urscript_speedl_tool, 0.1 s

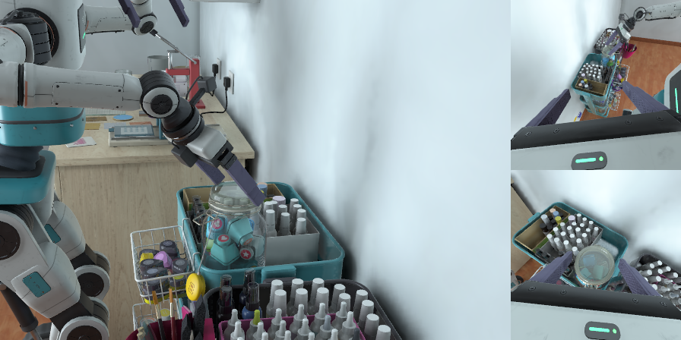R -21 405 1005, 49 77 41, 64 0 -77, 114. L -230 148 1457, 46 66 -60, -77 -3 -63, 128. Camera 1324, 1 34 94, 100 -4 0

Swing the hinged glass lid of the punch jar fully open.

speedl(in_tool([0.002, -0.003, -0.002, 0.00, 0.00, 0.00]), a=5) # right
rq_move(32) # right
speedl(in_tool([0.000, 0.000, 0.000, 0.00, 0.00, 0.00]), a=5) # left
rq_move(0) # left
